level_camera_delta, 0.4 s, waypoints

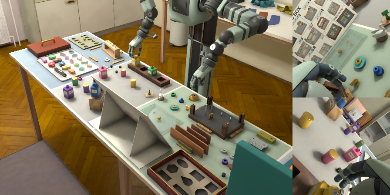R -63 851 1738, -2 100 0, -81 -2 -59, 35, tips 12 15 104, 20 63 106, 5 63 105, -8 34 54. L 262 832 1351, 1 100 0, 78 -1 63, 51, tips 12 -8 104, 20 -70 105, 6 -71 106, -8 -34 56. Base. Camera 942, 0 56 83, 100 0 0

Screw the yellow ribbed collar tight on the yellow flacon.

R500501500501430501499t500500500i499500499m500499500r500499501 L500500500499500500501t500500500i500501500m500500500r500500500 B500500500
